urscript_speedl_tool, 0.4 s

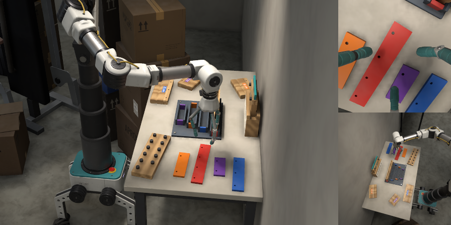R 164 1276 1668, 0 100 1, 98 0 -19, 80, tips 0 -47 200, 40 23 200, -40 23 200. Base. Camera 1381, 0 57 82, 100 0 0

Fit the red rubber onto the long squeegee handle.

speedl(in_tool([-0.100, 0.003, 0.085, 0.01, 0.00, 0.02]), a=5)
rq_move(139)
set_thumb([0.000, 0.000, 0.000])
set_index([0.000, 0.000, 0.000])
set_middle([0.000, 0.000, 0.000])
set_base([0.000, 0.000, 0.000])
